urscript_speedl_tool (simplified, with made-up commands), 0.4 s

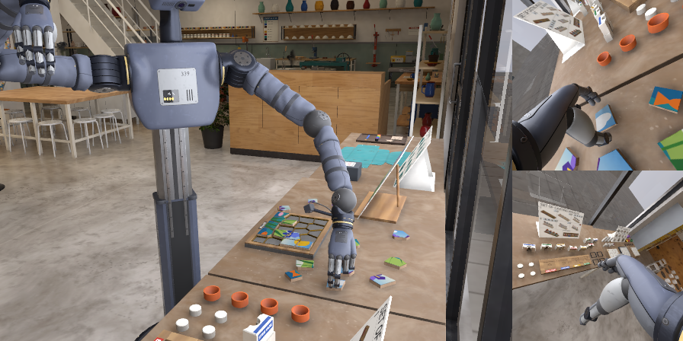R -446 57 958, 0 100 0, 35 0 -94, 96, tips 15 -12 123, 21 106 124, 4 106 125, -13 107 122, -28 104 102. L 217 661 1103, 0 100 0, 21 0 98, 66, tips 15 -6 124, 24 -87 126, 7 -87 125, -10 -40 66, -22 -39 59. Camera 696, 0 29 96, 100 1 0

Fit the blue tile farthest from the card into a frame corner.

right: speedl(in_tool([0.000, 0.000, 0.000, 0.00, 0.00, 0.00]), a=5)
right: rq_move(0)
right: set_thumb([0.000, 0.000, 0.000])
right: set_index([0.000, 0.000, 0.000])
right: set_middle([0.000, 0.000, 0.000])
right: set_ring([0.000, 0.000, 0.000])
right: set_little([0.000, 0.000, 0.000])
left: speedl(in_tool([-0.009, -0.003, 0.048, 0.00, 0.00, -0.02]), a=5)
left: rq_move(78)
left: set_thumb([0.000, 0.000, 0.000])
left: set_index([0.000, 0.000, 0.000])
left: set_middle([0.000, 0.000, 0.000])
left: set_ring([0.000, 0.000, 0.000])
left: set_little([0.000, 0.000, 0.000])
